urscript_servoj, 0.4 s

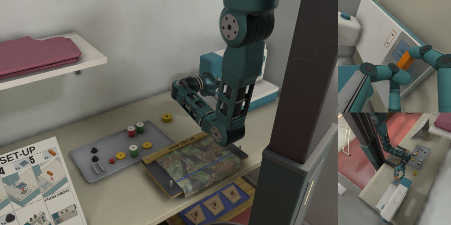R joints 16 -2 104 -91 -88 -102, 300 -297 140, -19 -76 -63, 16 61 -78, 40, tips 0 17 124, 29 17 154, -30 17 154. Torso joints 677. Base. Camera -260 671 771, 56 -62 -55, -75 -66 -2
servoj([0.2822, -0.0362, 1.8185, -1.5834, -1.5296, -1.7772])
rq_move(186)
set_thumb([0.000, 0.017, 0.124])
set_index([0.029, 0.017, 0.154])
set_middle([-0.030, 0.017, 0.154])
set_torso([0.677])
set_base([0.000, 0.000, 0.0000])

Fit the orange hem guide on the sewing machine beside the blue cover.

servoj([0.5364, 0.0265, 1.5949, -1.7241, -1.2950, -1.5617])
rq_move(211)
set_index([0.020, 0.011, 0.151])
set_middle([-0.019, 0.011, 0.151])
set_base([0.000, 0.000, 0.0003])
